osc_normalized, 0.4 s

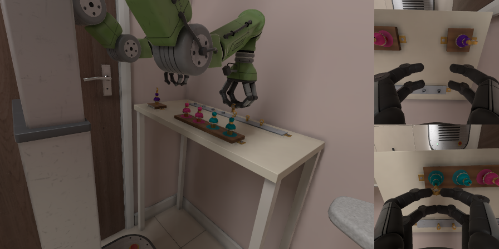R 403 -148 109, 0 0 -100, 1 100 0, 12, tips 19 -14 130, 18 14 130, -18 6 130, -18 -6 130. L 448 261 123, 0 0 -100, 1 100 0, 45, tips 18 30 131, 18 -31 131, -18 -31 131, -18 31 131. Base. Camera -159 -523 257, 63 70 -32, 76 -65 7

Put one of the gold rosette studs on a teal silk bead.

[-0.005, -0.001, -0.011, 0.000, 0.000, 0.000, 1.00, 0.000, 0.000, 0.000, 0.000, 0.000, 0.000, 0.000, 0.000, 0.000, 0.000, 0.000, 0.000, -0.002, 0.000, 0.001, 0.000, 0.000, 0.000, 0.28, 0.000, 0.000, 0.000, 0.000, 0.000, 0.000, 0.000, 0.000, 0.000, 0.000, 0.000, 0.000, 0.000, 0.000, 0.000]
